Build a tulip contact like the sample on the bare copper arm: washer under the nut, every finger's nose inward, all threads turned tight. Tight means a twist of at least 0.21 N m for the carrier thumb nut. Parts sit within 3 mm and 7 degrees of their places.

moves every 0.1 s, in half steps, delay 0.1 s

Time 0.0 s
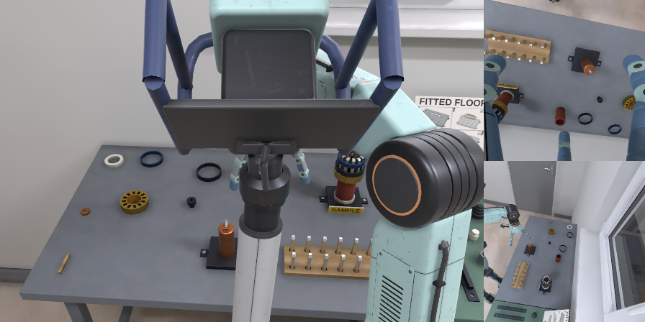C538 R515640420501600500409500541142t500418647i571541647m429541647e556581343

hold
R500494500
R500482500e500482500
R500464500e499462499
R503450503e499452499
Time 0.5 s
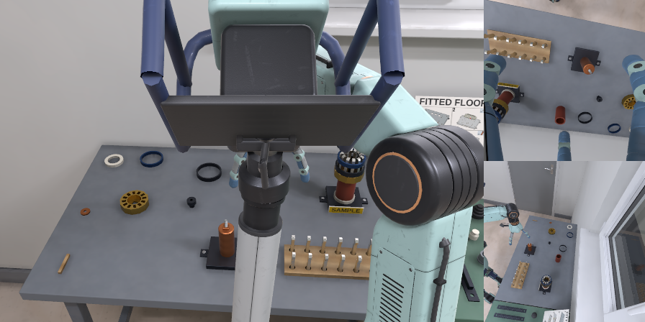C538 R515635420501600500409500541142t500418647i571541647m429541647e556577343

R503448503500500500500e499452499
R499452501e499452499
R499454501e499450499
R501460501e499450499
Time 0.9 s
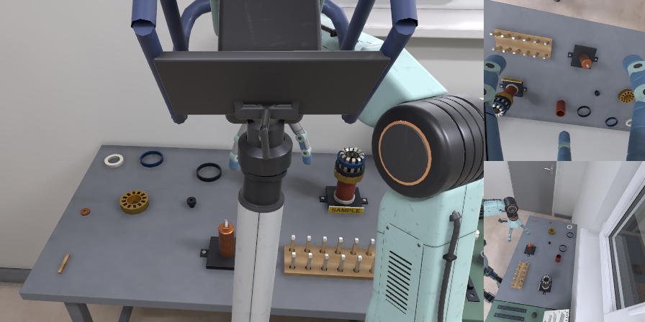C538 R515624420501600501409500541142t500418647i571541647m429541647e555566343

R500466500e499450496
R499478499e497452497
Re499470499
R500502500
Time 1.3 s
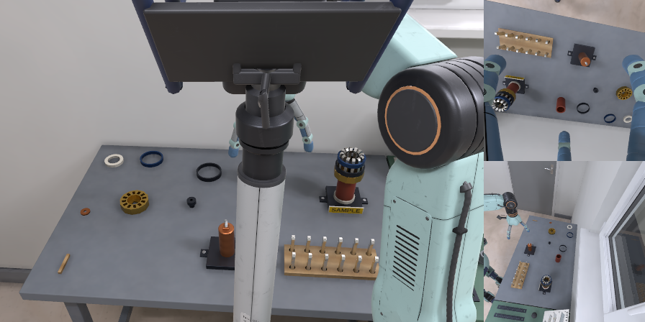C538 R515619420501600501409500541142t500418647i571541647m429541647e555558342

hold
hold
hold
hold
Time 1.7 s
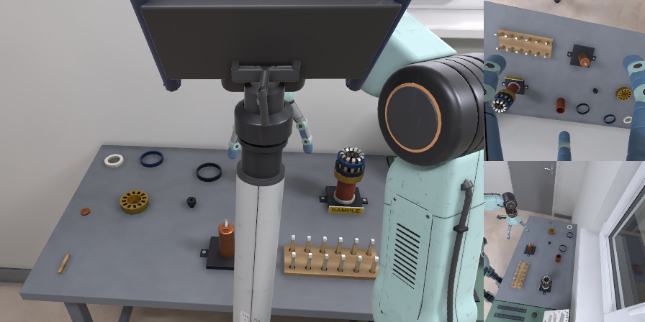C538 R515620419501600500409500541142t500418647i571541647m429541647e555557342

B501501500
B501504501
B501507503
B501509504
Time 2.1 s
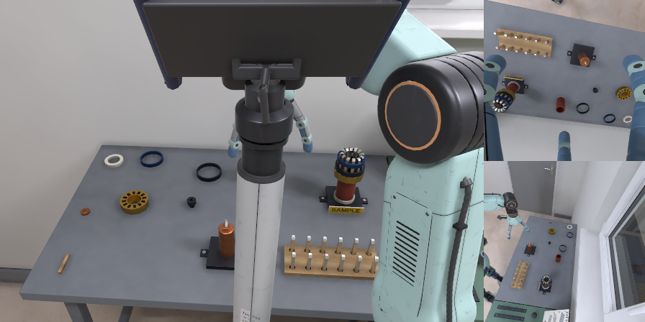C538 R514619420500600500408500540142t500418647i571541647m429541647e553557343

R499500501 B501512505
B501514506
B502517506
B503519507
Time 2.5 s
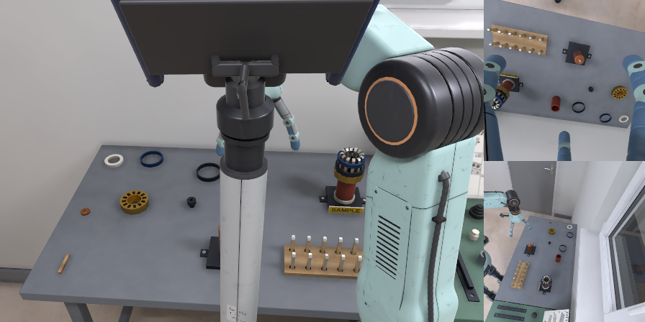C538 R508620422501600500408500539142t500418647i571541647m429541647e550557345

B503521508
B503523510
B503526510
B503528511
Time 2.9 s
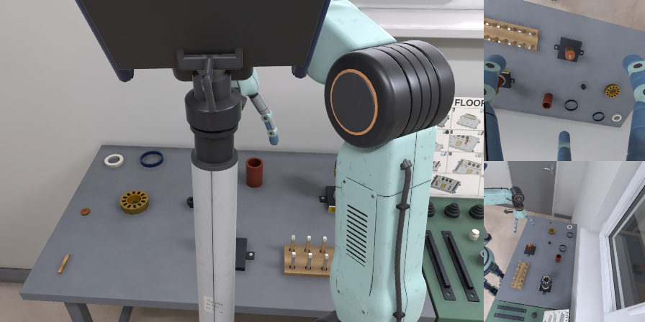C538 R496619426500600501407500536142t500418647i571541647m429541647e539557351

B503530512
B503532513
B504533513
B504535514
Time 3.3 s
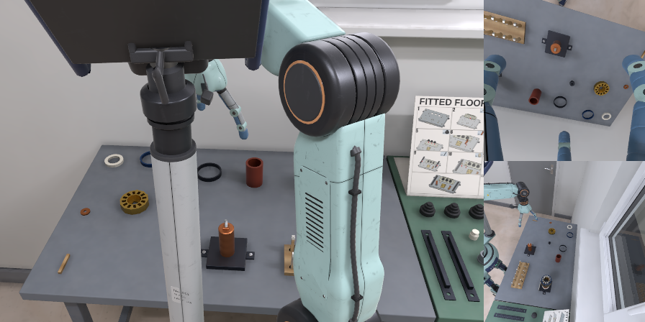C538 R480619431501600501405500533142t500418647i571541647m429541647e526557357

B504536514
B504537514
B504537515
B504539516
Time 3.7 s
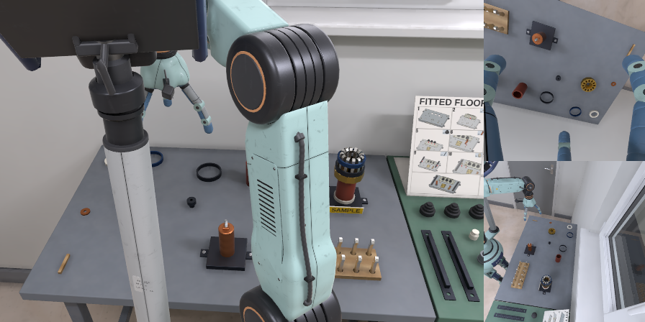C538 R461620435501600501404500528142t500418647i571541647m429541647e510557363

B505539516
B505540515
B505540515
B504541516
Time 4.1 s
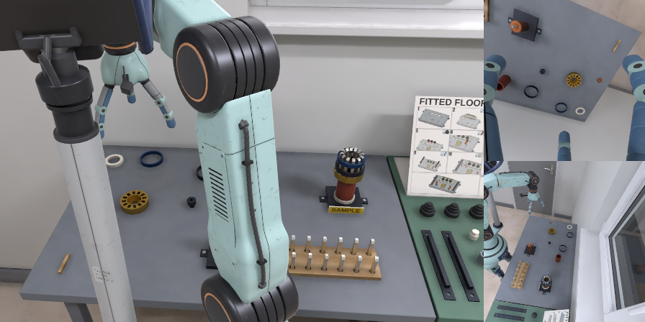C538 R444619439500600501403500524142t500418647i571541647m429541647e498557368

B504540516
B504540516
B505539515
B505538515
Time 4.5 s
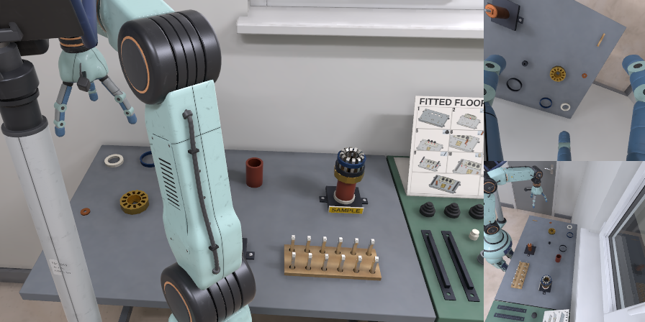C538 R422620441501600501402500520142t500418647i571541647m429541647e480557374

B504538515
B504537515
B504536514
B504535514
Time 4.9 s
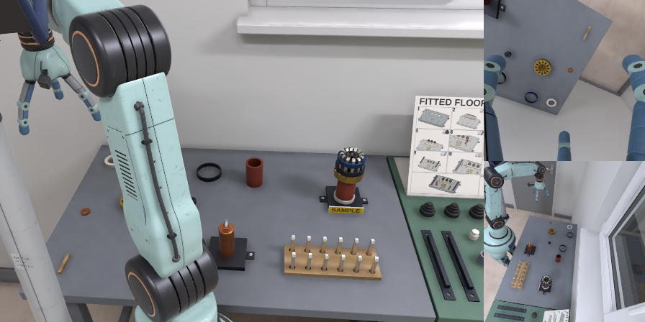C538 R401620443501600501401500515142t500418647i571541647m429541647e460557379

B504534513
B504532513
B503530512
B503528511
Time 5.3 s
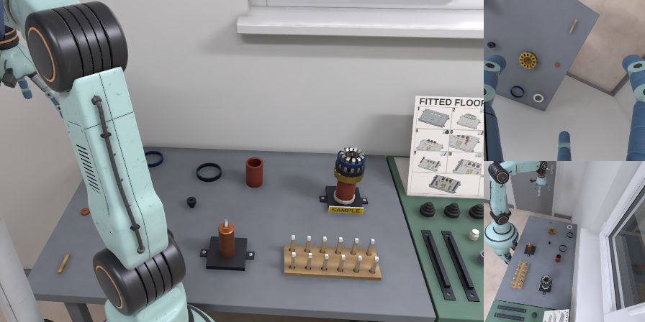C538 R386620444501600501401501511142t500418647i571541647m429541647e449557382

B503527510
B503524510
B503522509
B502519508
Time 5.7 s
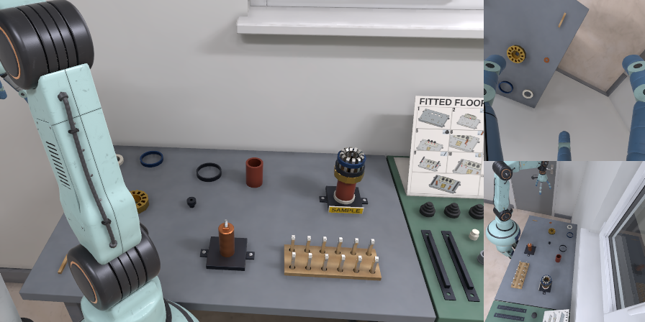C538 R372620444501600501400501508142t500418647i571541647m429541647e437557384

B502517507
B502515506
B502512504
B501509503
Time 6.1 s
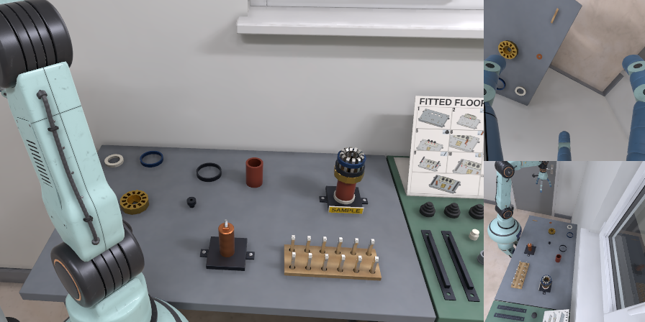C538 R364620444500600501400500506142t500418647i571541647m429541647e429557385

B501507503
B500505502
hold
hold
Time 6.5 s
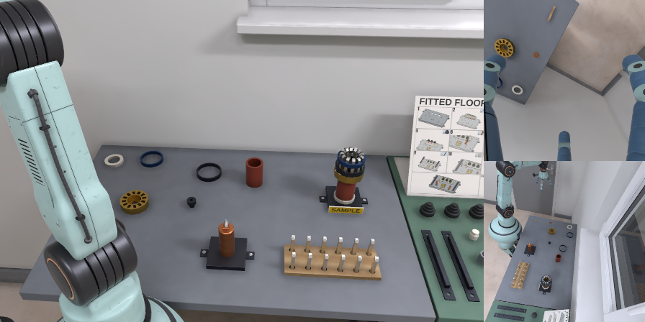C538 R361620444500600501400500506142t500418647i571541647m429541647e426557386

hold
hold
hold
hold
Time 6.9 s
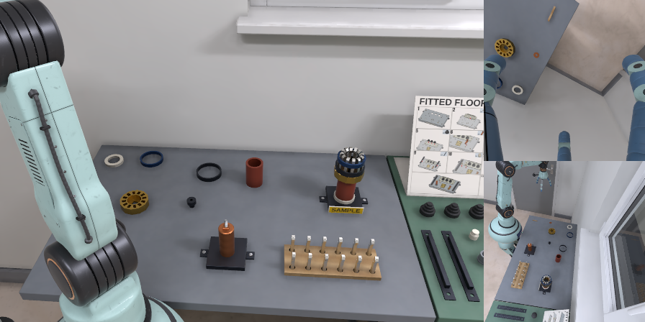C538 R361619444500600501400500506142t500418647i571541647m429541647e426557386

R505512512t500512500i490494500m510494500
R512524527
R518542549t500510499i491495499m509495499
R521558565t500507499i491495499m509495499
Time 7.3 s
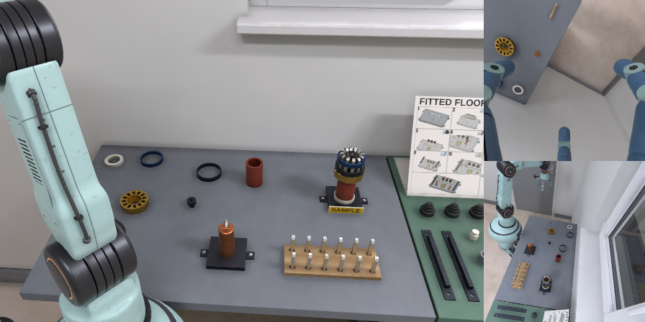C538 R363625450500600500400500506123t500430647i560535647m440535647e424558388

R527570576t500506500i490495500m510495500
R530576583t500505500i490494500m510494500
R529576585t500506500i489494500m511494500
R530576586t500507500i490494500m510494500
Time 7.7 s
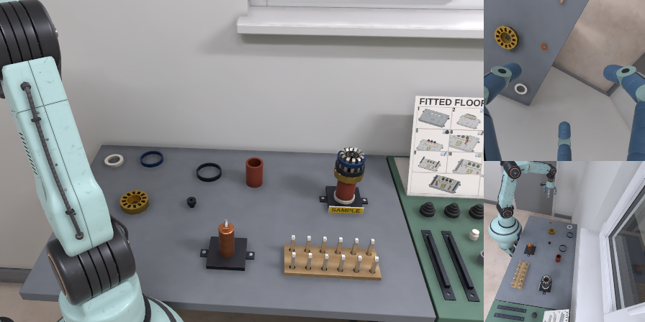C538 R369638465500600500400500506103t500437647i550529647m450529647e421560395

R530576586t500508500i496497500m504497500
R530578586t500509500i497498500m503498500
R532578585t500509500i498499500m502499500
R530576586t500500501i494497499m506497499
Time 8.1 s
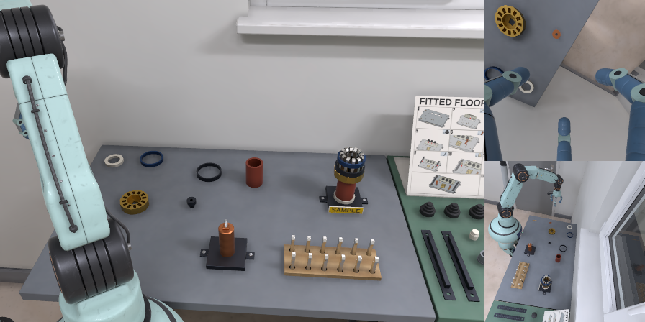C538 R375655483500600500400500506085t500447647i543525647m457525647e417567409

R529574585t500510499i482490497m518490497
R529576585t500505500i495497500m505497500
R530578586t500502500i505503501m495503501
R530576586
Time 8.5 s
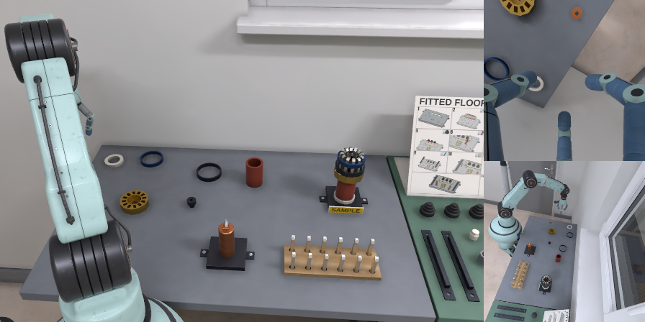C538 R382672502500600499400500506065t500455647i533519646m467519646e415577425

R530578586t500498500
R529578585
R528578580501500501500
R527580576
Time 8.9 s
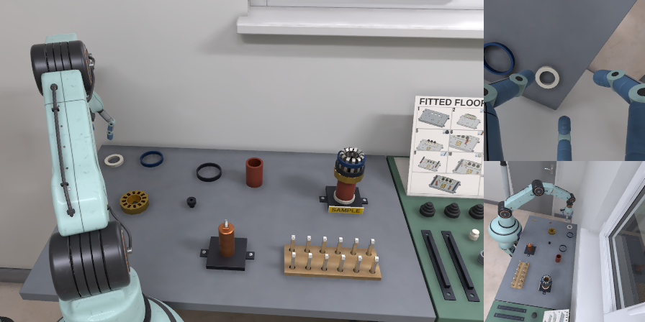C538 R389688520500600499400500506079t500452647i541524647m459524647e414594441

R521580565
R514574547
R507558526
R502538511
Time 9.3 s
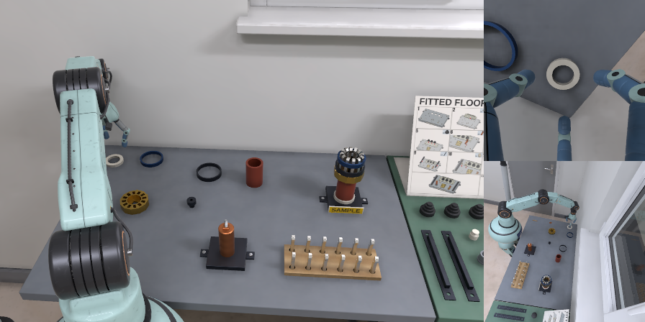C538 R393706532500600499400500506079t500452647i541524647m459524647e415616453

R501518504
hold
hold
hold
R496528501
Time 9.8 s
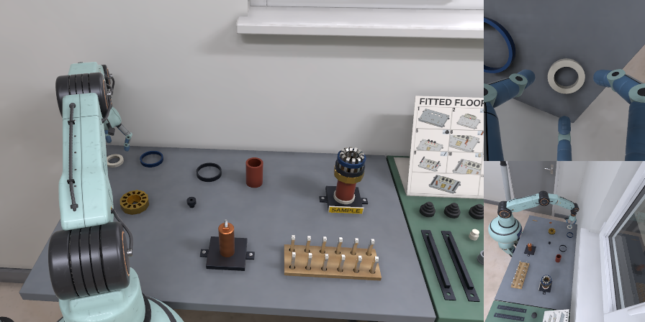C538 R394709533500600500400500506079t500452647i541524647m459524647e415617454

R493554501
R494560503
R497548503
R500526500
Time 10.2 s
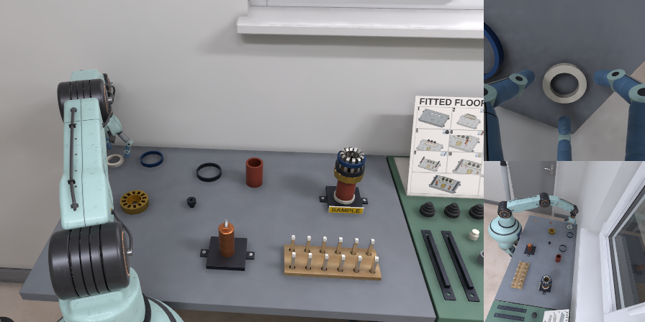C538 R393717533500600500400500506079t500452647i541524647m459524647e414622455

R500508500
hold
hold
Rt500512500i490494500m510494500
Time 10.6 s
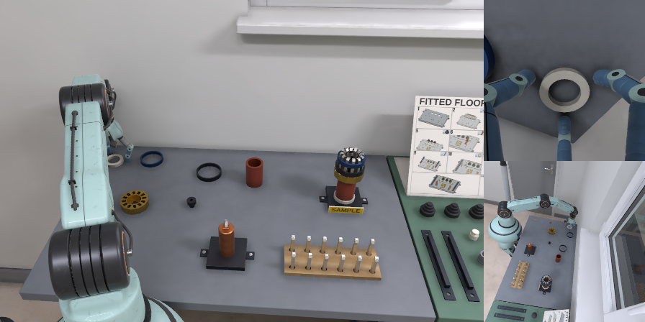C538 R393721533500600500400500506079t500452647i541524647m459524647e414625456

hold
Rt500512500i490494500m510494500
Rt500505499i494497499m506497499
Rt500510497i487492496m511494496
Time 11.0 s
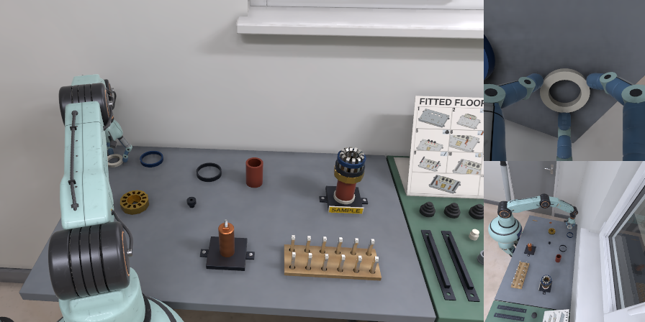C538 R393721533500600500400500506059t500463647i533520647m468518647e414624456

Rt500516495i480488492m518489493
R501494499t500516495i479487492m519489493
R504482496
R513472485
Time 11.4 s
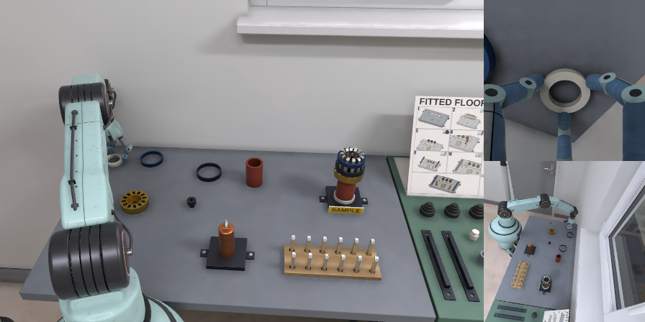C538 R393719533500600500400500506056t500464646i532519646m470517646e414623455

R528466471
R544462457
R561466439
R572470428
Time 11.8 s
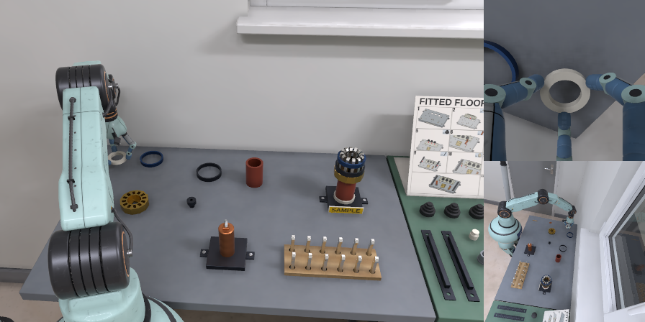C538 R402712524500600500400500506056t500464646i532519646m470517646e419606450

R578470420
R581470417
R580470418i481486493m518491494
R581470420
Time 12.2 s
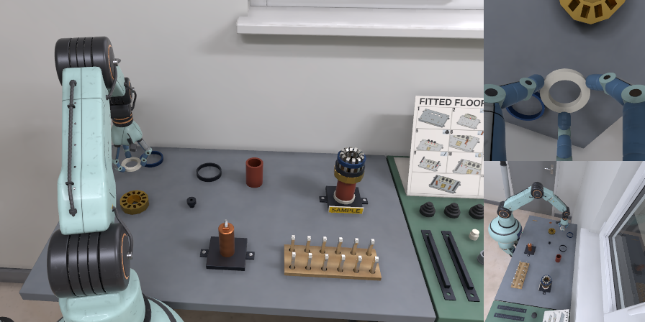C538 R419705506499600501400499505056t500464646i532519646m470518646e428588439

R581470420
R581470417
R580470418
R580470421
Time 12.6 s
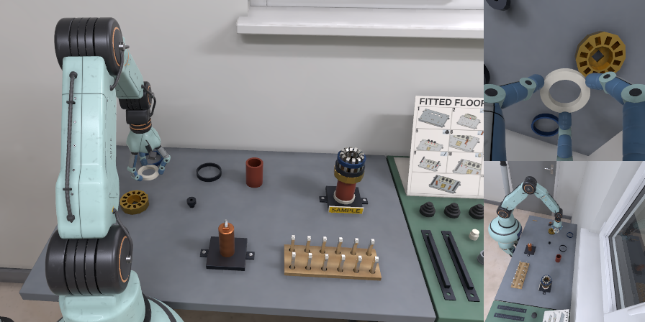C538 R436699488499600501400499505056t500464646i533518646m470518646e437575426

R580470421
R581468420m516489494
R581468420
R581470420
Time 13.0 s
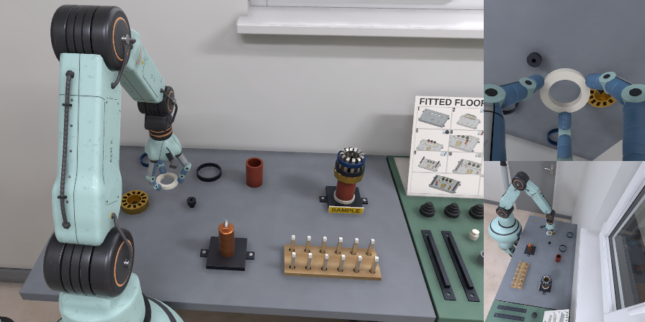C538 R451693473499600501400499505056t500464646i533518646m470518646e442568416

R581470420
R581470420
R583470419
R581470420
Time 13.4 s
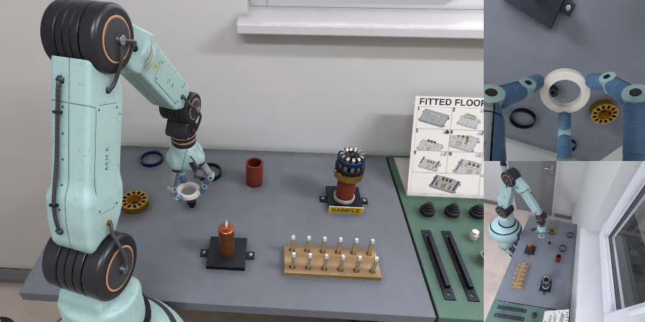C538 R471686453499600501400499505056t500464646i532518646m470517646e446560398

R578474423
R572484431
R563498442
R552518453
